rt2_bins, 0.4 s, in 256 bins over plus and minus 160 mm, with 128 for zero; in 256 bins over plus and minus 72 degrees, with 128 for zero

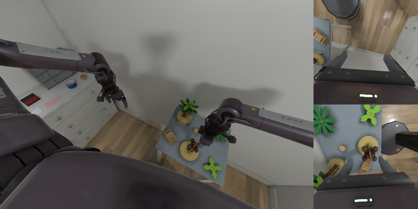R 396 -153 249, 0 0 -100, -98 19 0, 76. L 427 389 318, 0 0 -100, 0 100 0, 110. Base. Camera 125 26 844, 57 19 -80, 32 -95 0

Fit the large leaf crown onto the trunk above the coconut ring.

0 178 74 110 128 128 177 56 128 127 128 128 128 128 0 128 128 128
